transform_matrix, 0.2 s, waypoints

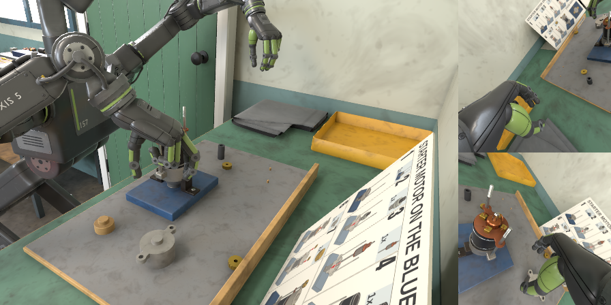R 452 -288 136, 1 -1 -100, 93 36 0, 71, tips 15 4 125, 23 90 126, 6 90 125, -10 40 66, -22 39 59. L 529 210 239, 0 0 -100, -76 65 0, 33, tips 15 -23 125, 24 -70 125, 6 -71 125, -10 -40 66, -22 -39 59. Base. Camera 678 -728 427, -21 87 -46, 96 26 5
right matrix: -0.356 0.934 0.007 0.452 0.934 0.356 -0.005 -0.288 -0.007 0.005 -1.000 0.136; gripper: 0.071; thumb: 0.015 0.004 0.125; index: 0.023 0.090 0.126; middle: 0.006 0.090 0.125; ring: -0.010 0.040 0.066; little: -0.022 0.039 0.059
left matrix: -0.651 -0.759 -0.001 0.529 -0.759 0.651 0.005 0.210 -0.003 0.004 -1.000 0.239; gripper: 0.033; thumb: 0.015 -0.023 0.125; index: 0.024 -0.070 0.125; middle: 0.006 -0.071 0.125; ring: -0.010 -0.040 0.066; little: -0.022 -0.039 0.059
base: 0.000 0.000 0.000

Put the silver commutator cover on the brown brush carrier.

right matrix: -0.299 0.954 0.006 0.464 0.954 0.299 -0.005 -0.332 -0.007 0.004 -1.000 0.112; ring: -0.010 0.041 0.066; little: -0.022 0.040 0.059
left gripper: 0.032; middle: 0.006 -0.071 0.126; ring: -0.010 -0.041 0.065; little: -0.021 -0.039 0.059
